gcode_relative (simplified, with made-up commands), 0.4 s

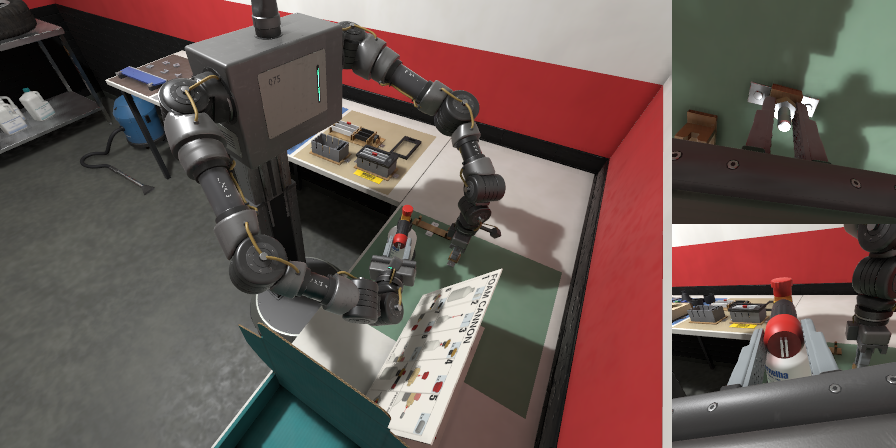R 501 6 221, -43 90 2, 90 42 15, 36. L 590 240 30, 0 0 -100, 21 -98 0, 19. Base. Camera 775 -519 907, -48 49 -73, 72 69 -1

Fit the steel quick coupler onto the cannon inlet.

T1 G91 G1 X0.0 Y0.0 Z0.0 A0.0 B0.0 C0.0 S27.0
T2 G91 G1 X-4.2 Y1.5 Z32.2 A-0.7 B0.0 C1.0 S0.0
